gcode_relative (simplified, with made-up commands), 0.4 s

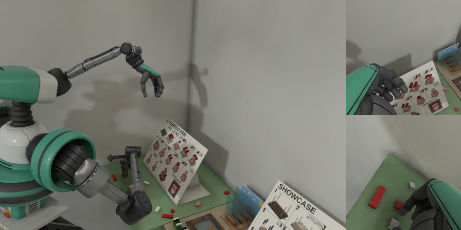R 483 -46 41, 1 3 -100, 58 81 4, 10, tips 15 29 124, 15 64 126, 6 44 74, -10 40 66, -21 39 59. L 509 -197 500, -27 -22 -94, -82 57 10, 45, tips 15 -17 124, 21 -77 125, 4 -77 125, -13 -77 122, -28 -80 109. Base. Camera -427 -862 878, 79 47 -38, 52 -85 3

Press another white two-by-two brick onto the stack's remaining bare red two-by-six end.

T1 G91 G1 X2.9 Y-0.3 Z-15.9 A-0.5 B0.3 C-1.0 S10.0
T2 G91 G1 X0.0 Y0.0 Z0.0 A0.0 B0.0 C0.0 S45.1
